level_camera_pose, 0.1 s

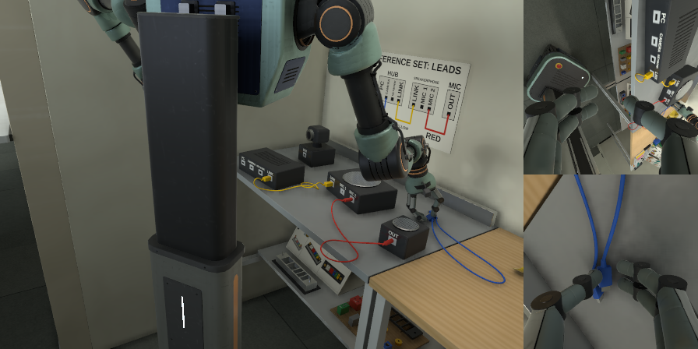R 543 582 1098, 37 93 -1, -93 37 2, 17, tips 0 -19 146, 12 15 147, -12 15 147. L -233 430 1343, 57 81 -13, 81 -52 26, 30, tips 0 24 146, 12 -23 147, -12 -23 147. Base. Camera 608, 1 39 92, 100 -3 0
R636646525537593499407537502017t500500500i500500500m500500500 L442608586557581487581448526030t500500500i500500500m500500500 B500500500

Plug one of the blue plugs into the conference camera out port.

R637647524528596499404528502015t500501500i500500499m500499499
